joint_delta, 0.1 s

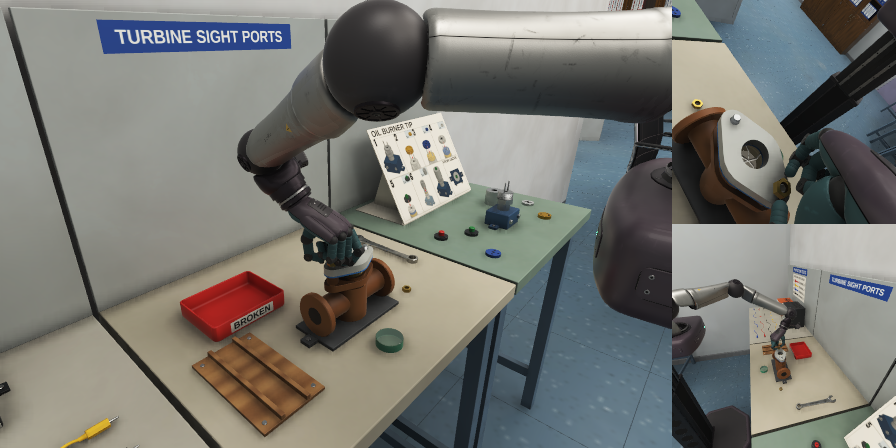R joints -36 88 -60 61 -131 -94 -37, 543 44 134, 1 0 -100, -93 -37 0, 14, tips 17 26 106, 18 68 108, 6 43 73, -10 41 64, -22 40 57. Torso joints 922. Base. Camera 121 543 505, 58 -71 -40, -78 -63 -1

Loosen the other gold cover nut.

R586491531471622434762499t500500500i500501500m500500500r500500501l500500501 B500500500
